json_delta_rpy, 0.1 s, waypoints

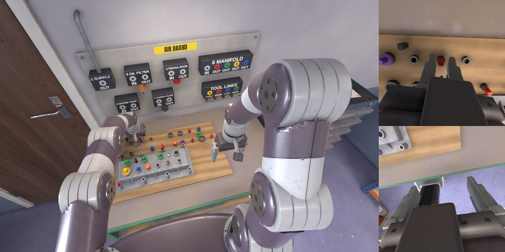R 338 -238 251, 0 0 -100, 0 -100 0, 94. L 660 115 48, 27 -3 -96, -12 -99 0, 25. Base. Camera 19 -18 850, 63 -15 -76, -23 -97 0

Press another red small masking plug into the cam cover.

{"right": {"position": {"x": 0.1, "y": -0.2, "z": -0.1}, "rotation": {"roll": 0.0, "pitch": -0.1, "yaw": 0.0}}, "left": {"position": {"x": -0.3, "y": -0.1, "z": -8.3}, "rotation": {"roll": 0.1, "pitch": -0.2, "yaw": -0.7}}, "base": {"forward": 0.3, "left": -0.6, "turn_left": 0.0}}
